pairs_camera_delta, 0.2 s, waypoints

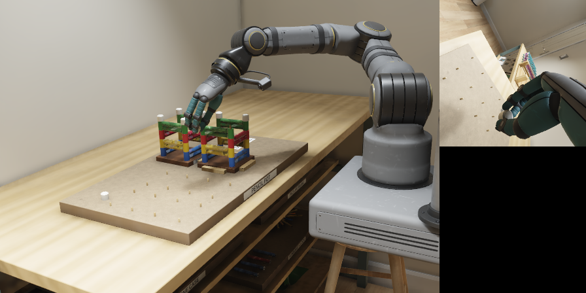R -47 -41 1042, -33 89 30, -54 8 -84, 13, tips 12 24 105, 18 50 106, 4 49 104. Base. Camera 1230, -5 -95 -31

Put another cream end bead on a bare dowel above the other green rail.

position x=+7 y=-27 z=+61 rotation rx=+1.4 ry=-0.4 rz=-11.9 grip=-1 thumb thumb_x=+0 thumb_y=+1 thumb_z=+0 index index_x=+0 index_y=+0 index_z=+0 middle middle_x=+0 middle_y=-1 middle_z=+0 | base forward=+0 left=+0 turn_left=+0.0
